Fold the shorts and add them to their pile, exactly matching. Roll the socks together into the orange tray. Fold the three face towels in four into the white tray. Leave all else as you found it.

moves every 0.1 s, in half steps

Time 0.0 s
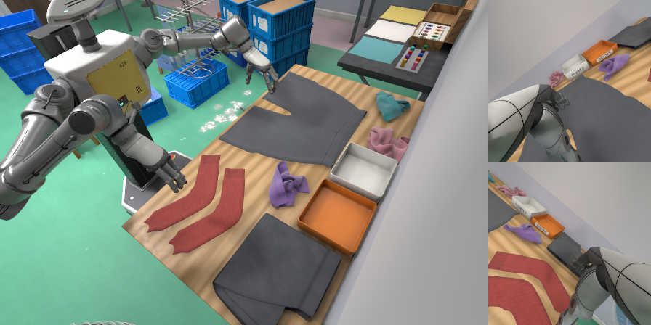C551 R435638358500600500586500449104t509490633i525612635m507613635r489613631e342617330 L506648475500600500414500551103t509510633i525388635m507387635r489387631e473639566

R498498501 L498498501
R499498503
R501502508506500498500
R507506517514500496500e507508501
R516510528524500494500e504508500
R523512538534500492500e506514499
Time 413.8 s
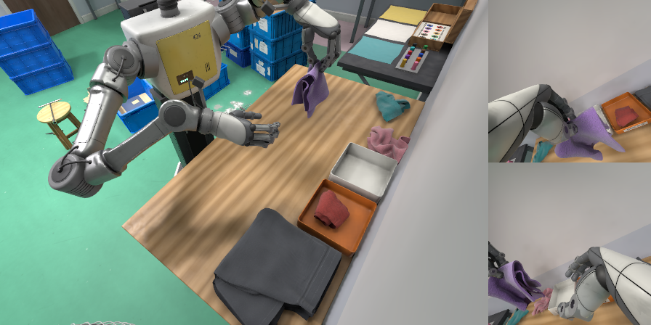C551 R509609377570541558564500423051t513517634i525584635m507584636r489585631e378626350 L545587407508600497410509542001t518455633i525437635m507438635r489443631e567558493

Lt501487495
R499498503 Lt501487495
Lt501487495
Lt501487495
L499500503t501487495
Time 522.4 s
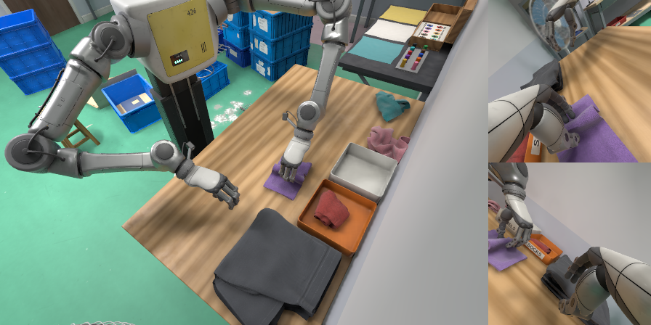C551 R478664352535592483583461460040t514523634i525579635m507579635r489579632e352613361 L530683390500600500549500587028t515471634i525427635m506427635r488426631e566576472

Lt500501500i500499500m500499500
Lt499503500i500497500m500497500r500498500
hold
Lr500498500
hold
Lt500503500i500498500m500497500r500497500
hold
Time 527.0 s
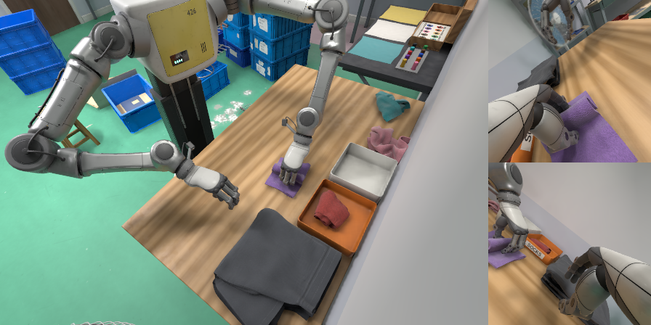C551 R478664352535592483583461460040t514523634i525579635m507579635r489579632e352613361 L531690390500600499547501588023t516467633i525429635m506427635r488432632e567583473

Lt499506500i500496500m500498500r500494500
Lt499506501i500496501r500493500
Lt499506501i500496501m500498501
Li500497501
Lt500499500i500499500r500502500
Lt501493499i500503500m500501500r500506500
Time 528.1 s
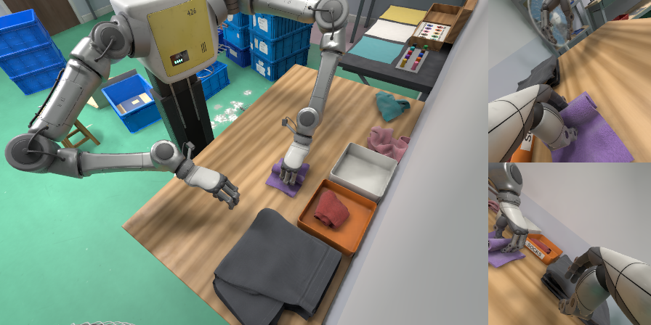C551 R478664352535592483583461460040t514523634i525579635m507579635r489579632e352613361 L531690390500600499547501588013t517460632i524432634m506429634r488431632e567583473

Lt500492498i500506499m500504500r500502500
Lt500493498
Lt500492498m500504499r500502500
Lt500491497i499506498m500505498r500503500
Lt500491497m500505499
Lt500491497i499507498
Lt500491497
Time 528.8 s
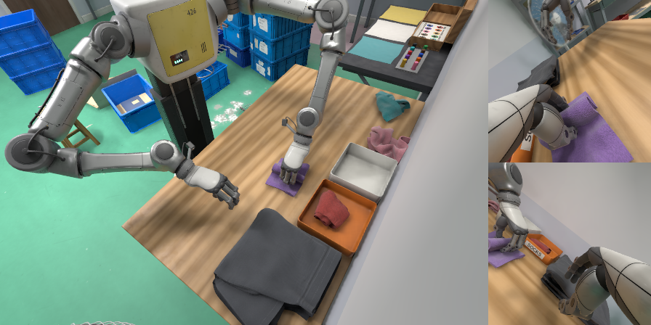C551 R478664352535592483583461460040t514523634i525579635m507579635r489579632e352613361 L531690390500600499547501588009t517459632i524434634m506432634r488435632e567583473

L499500503498500501500t500490497r500501500
Lt500490497r500502500
Lt500490497i500507498m500503499
Lt500490496
Lt500490496m500504499
Lt500490496r500501499
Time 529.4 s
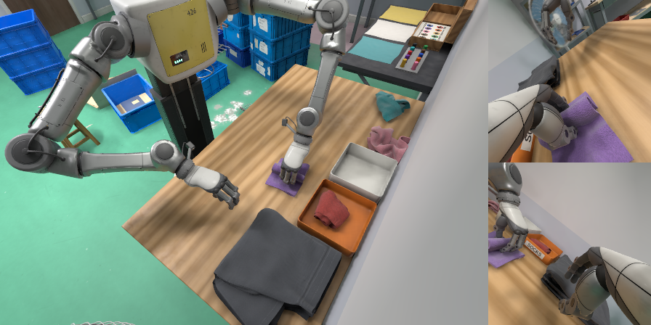C551 R478664352535592483583461460040t514523634i525579635m507579635r489579632e352613361 L531690390499600499547502588009t517459632i525434634m506433635r488436632e567584474

Lt500489497
Lt500489497
Lt500489496i499507498
Lt500489496i499508498m500504499r500502500
Lt500489496
Lt501489496
Lt501488496
L502496504t501488496i499508498
L500490504t501488496
L499480503502500499500t501488496m500505499
L499472503t501487495i499508497r500502500
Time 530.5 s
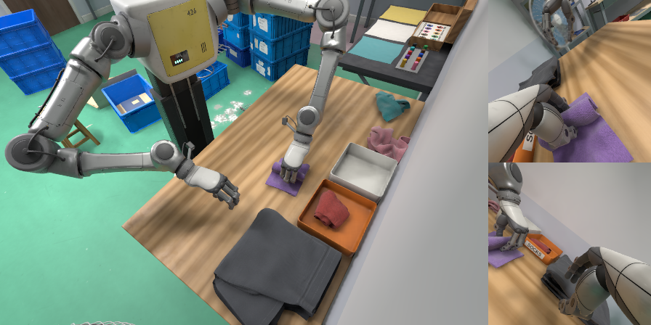C551 R478664352535592483583461460040t514523634i525579635m507579635r489579632e352613361 L531689390500600499547501588008t517459633i525435635m507434635r488437632e567582474

L498464501502502499500t501487495
L501462502t501487495i499509497
L500460500502502499500t501487496
L499460503t501487496
L501458502500502500500t501487495
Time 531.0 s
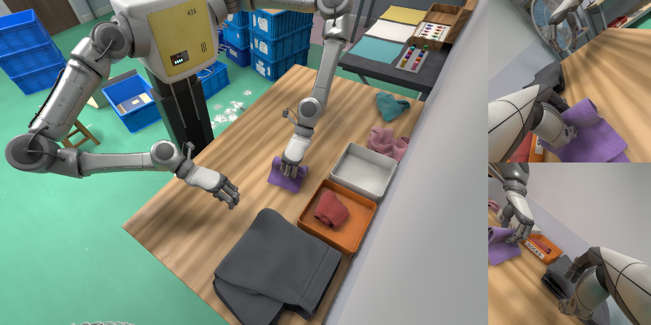C551 R478664352535592483583461460040t514523634i525579635m507579635r489579632e352613361 L531679390500600500548500588007t517459633i525435635m507435635r488438632e567572473

L503456501t501487495m500505498r500502499
L506454498498502501500t501487495
L506450498498504501500t501486495
L507448495498504501500t501487495e501474508
L508450494499504503500t501487495e502478510
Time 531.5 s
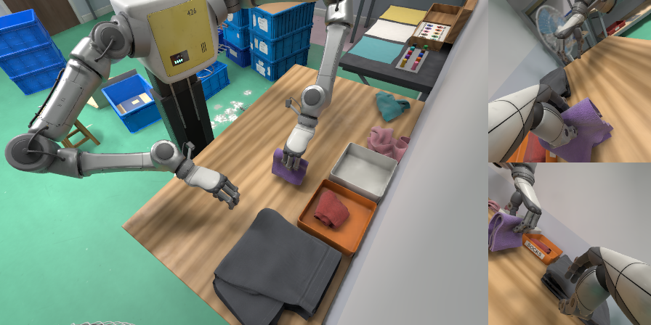C551 R478664352535592483583461460040t514523634i525579635m507579635r489579632e352613361 L532667389500600499550501586007t517459633i525435635m507435635r488439631e567563475

L511456495499502503500t501487495
L507464497498502501500t501487495
L504474498498502501500t501487495
Lt501487495
L501496502t501487495
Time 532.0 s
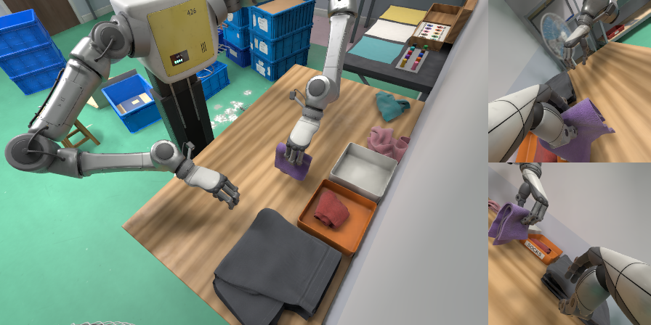C551 R478664352535592483583461460040t514523634i525579635m507579635r489579632e352613361 L533660388499600498552503585007t517459633i525435635m507435635r488439631e567558476

Lt501487495
Lt501487495
Lt501487495
R499496503 Lt501487495
Lt501487495
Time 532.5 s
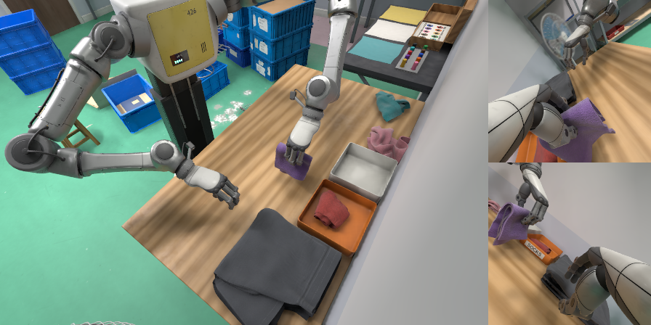C551 R478664352535592483583461460040t514523634i525579635m507579635r489579632e352613361 L533659388498600498552503585007t517459633i525435635m507435635r488439631e567558476

R501496502e506496493 Lt501487495e500506500
Re506500489 L502496504t501487495e498506501
Re504504489 Lt501487495e496506502
R499496503e502508490 Lt501487495e494506502
Re502508490 Lt501486495e494508502
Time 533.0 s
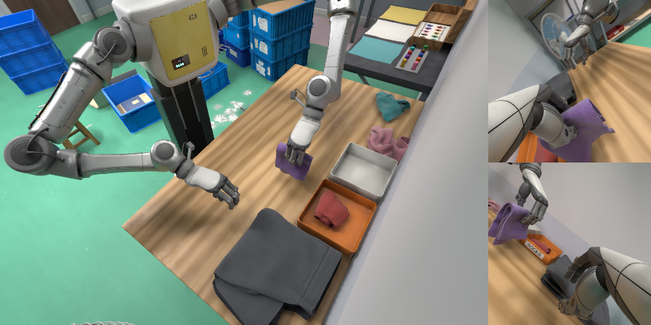C551 R478664352535592483583461460040t514523634i525579635m507579635r489579632e352613359 L534659388498600498552503585007t517459633i525435635m507435635r488439631e566559477

Re502510490 Lt501487495e494510502
Re504510489 Lt501487495e493510503
Re504512489 Lt501487495e493512503
Re504512489 L499498503t501487495e491512504
Re504510489 Lt501486495e491512504
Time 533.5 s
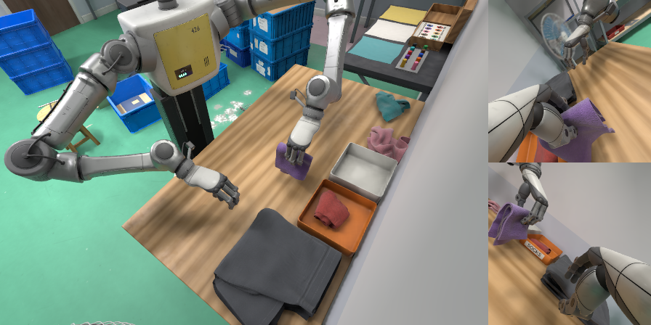C551 R478664352535592483583461460040t514523634i525579635m507579635r489579632e352616357 L534659388498600498552503585007t517459633i525435635m507435635r488439631e565561479

Re503510492 Lt501486495e491512504
Re504510494 L501498502t501487495e493512503
Re504510494 Lt501487495e494512502
R501500502 Lt501487495
Re505506496 L499500503t501486495e497508499
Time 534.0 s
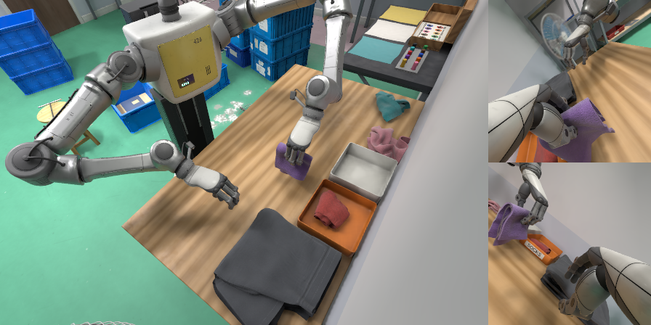C551 R478664352535592483583461460040t514523634i525579635m507579635r489579632e352618355 L534659388498600498552503585007t517459633i525435635m507435635r488439631e563563481

Lt501486495
Lt501487495
R499498503 Lt501487495
Lt501487495
Lt501486495
Lt501486495
Lt501487495
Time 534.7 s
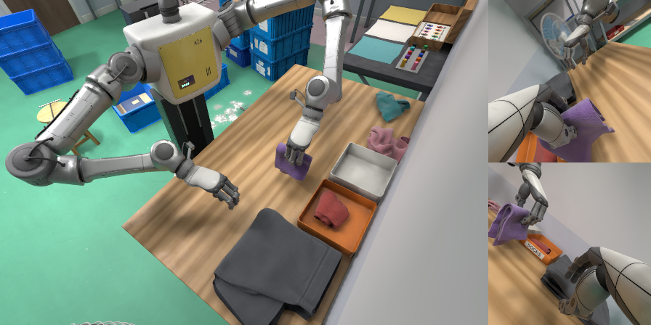C551 R478664352535592483583461460040t514523634i525579635m507579635r489579632e352618355 L533660388498600498552503585007t517459633i525435635m507435635r488439631e563563481

L503496501t501487495
L512492493t501487495
L525486483498502501500t501486495
L534480472t501486495
L542476467498502501500t501487495
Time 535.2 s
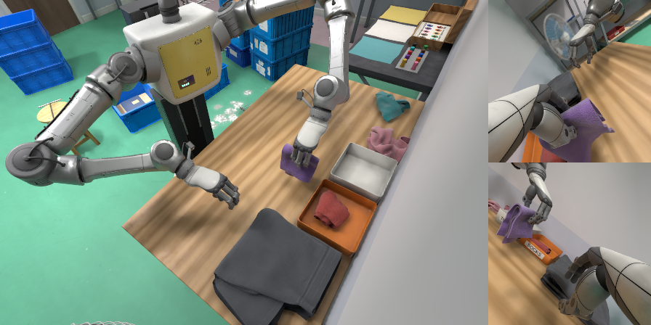C551 R478664352535592483583461460040t514523634i525579635m507579635r489579632e352618355 L539657383498600497553504585007t517459633i525435635m507435635r488439631e563564480

L547474462497502499500t501487495
L549478462497504499500t501487495
L549482462t501487495
L548488464498502501500t501487495
L547494467498502501500t501487495
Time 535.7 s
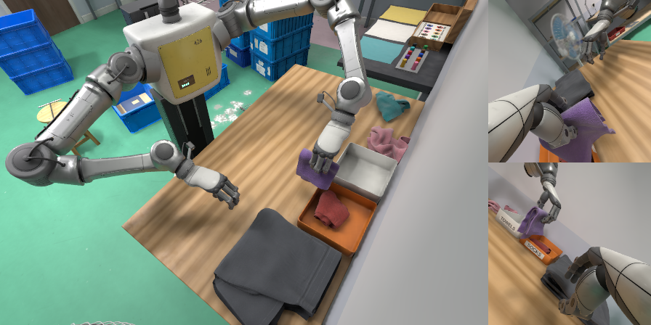C551 R478664352535592483583461460040t514523634i525579635m507579635r489579632e352618355 L552652373497600496555505584007t517459633i525435635m507435635r488439631e561568474

L547496467498502501500t501487495
L548498464498502501500t501487495
L548500464497502499500t501487495
L548500466497502499500t501487495
L547500469t501487495
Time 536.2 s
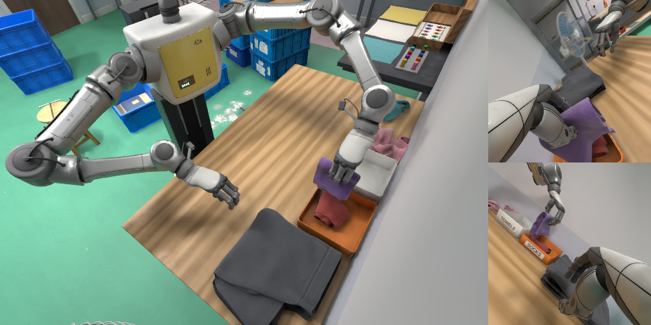C551 R478664352535592483583461460040t514523634i525579635m507579635r489579632e352618355 L564653363496600495556506582007t517459633i525435635m507435635r488439631e559578465

L544500470498502501500t501487495e480568454
L537502475t501487495e479574452
L530502483t501487495
L522502490497502499500t501487495
L518508501t501487495
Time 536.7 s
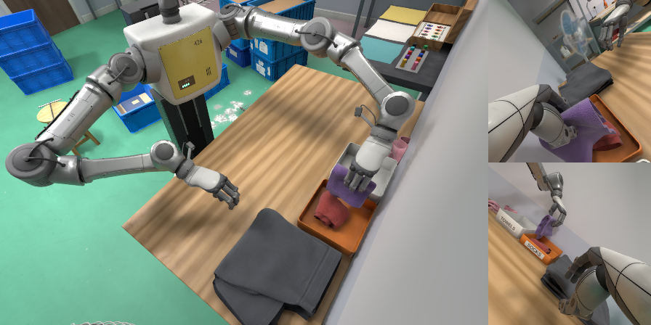C551 R478664352535592483583461460040t514523634i525579635m507579635r489579632e352618355 L573653357496600494558508581007t517459633i525435635m507435635r488439631e555592456

L517516510496500502500t501487495
L518526521494500502500t501487495
L522530530494500502500t501487496
L521532534493500505500t501487496
L521530534493500505500t501487496
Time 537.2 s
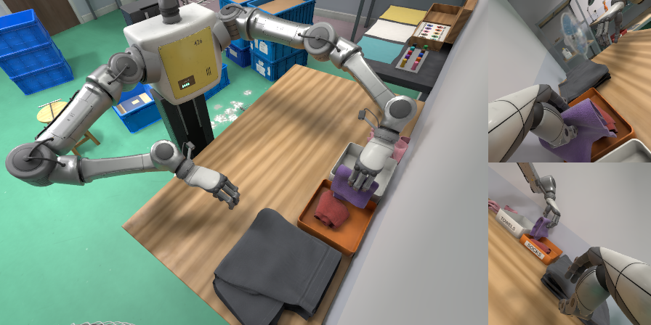C551 R478664352535592483583461460040t514523634i525579635m507579635r489579632e352618355 L578661362493599489557513581007t517458633i525435635m507435635r488439631e558598460

L521526534493500505500t501487495
L521520534492500506500t501487495
L520518537492500506500t501487495
L520518537492500506500t501487496
L520518535492500506500t501487496
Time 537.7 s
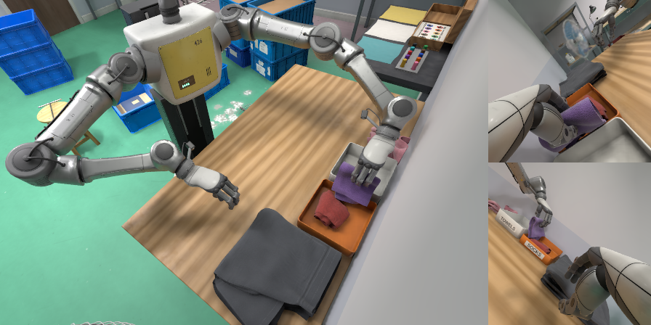C551 R478664352535592483583461460040t514523634i525579635m507579635r489579632e352618355 L584667370488598482556521580007t517458633i525435635m507435635r488439631e564602469

L519518533492500506500t501487496
L518516531493500505500t501487495i499510497
L517516530493500505500t501487495
L514518527495500504500t501487495r500502500
L513518525495500504500t501486495
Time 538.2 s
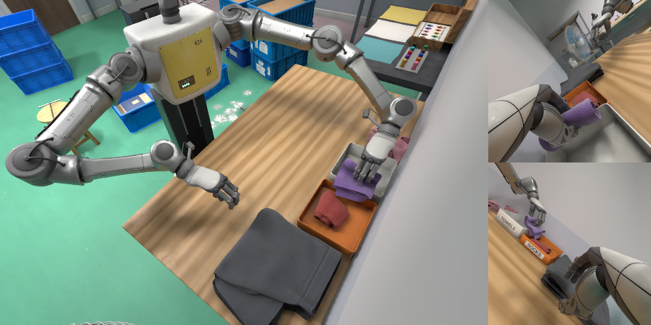C551 R478664352535592483583461460040t514523634i525579635m507579635r489579632e352618355 L588671376484596477555528578007t517459633i525435635m507435635r488439632e568607475

L513518525495500504500t501486495
L515518524494500502500t501486495
L512520523496500502500t501486495
L512522523497500503500t501486495
L510522522497500503500t501486495
